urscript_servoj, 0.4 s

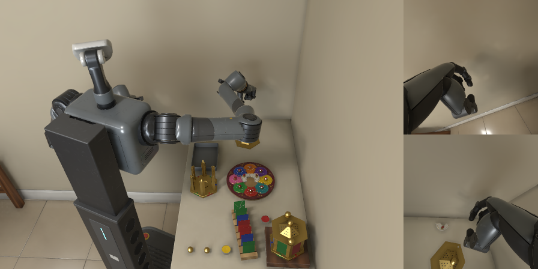R joints 50 67 -58 100 44 -62 66, 665 -287 974, 0 1 -100, 98 -22 0, 9, tips 18 28 107, 26 65 109, 6 44 75, -13 40 66. L joints -5 39 -29 135 -4 -96 69, 440 243 921, 0 0 -100, -86 -51 0, 9, tips 17 -28 107, 26 -64 109, 6 -44 75, -13 -41 66. Torso joints 698. Base. Camera -674 -781 2050, 65 37 -67, 44 -90 -6
servoj([0.8650, 1.1686, -1.0207, 1.7538, 0.7747, -1.0837, 1.1524]) # right
rq_move(230) # right
set_thumb([0.018, 0.028, 0.107]) # right
set_index([0.026, 0.065, 0.109]) # right
set_middle([0.006, 0.044, 0.075]) # right
set_ring([-0.013, 0.040, 0.066]) # right
servoj([-0.0803, 0.6804, -0.5029, 2.3602, -0.0664, -1.6742, 1.2118]) # left
rq_move(230) # left
set_thumb([0.017, -0.028, 0.107]) # left
set_index([0.026, -0.064, 0.109]) # left
set_middle([0.006, -0.044, 0.075]) # left
set_ring([-0.013, -0.041, 0.066]) # left
set_torso([0.698])
set_base([0.000, 0.000, 0.0000])

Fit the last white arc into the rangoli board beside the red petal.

servoj([0.8861, 0.8150, -1.1257, 1.3898, 0.5391, -1.2207, 1.5371]) # right
set_thumb([0.018, 0.029, 0.107]) # right
set_index([0.025, 0.065, 0.109]) # right
set_ring([-0.013, 0.040, 0.067]) # right
servoj([-0.0803, 0.6803, -0.5035, 2.3620, -0.0668, -1.6758, 1.2119]) # left
set_thumb([0.017, -0.029, 0.107]) # left
set_index([0.025, -0.064, 0.109]) # left
set_base([0.000, 0.000, 0.0003])
